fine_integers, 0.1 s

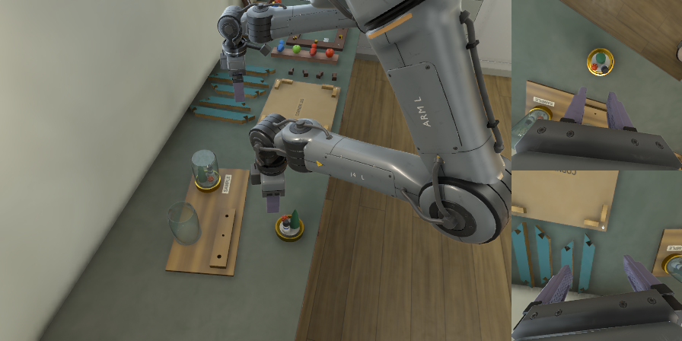R 289 -243 975, 0 0 -100, -21 98 0, 94. L 143 162 955, 0 0 -100, -18 98 0, 39. Base. Camera 83 683 1657, 12 -65 -75, -99 -14 -4
28937,-24254,97469,3244,-31205,-5,9400,14302,16186,95538,2849,-31285,67,3854,0,0,0

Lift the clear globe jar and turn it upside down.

28846,-24212,96769,3789,-31144,-3,9400,18879,17076,95838,249,-31410,66,7854,-7,0,0
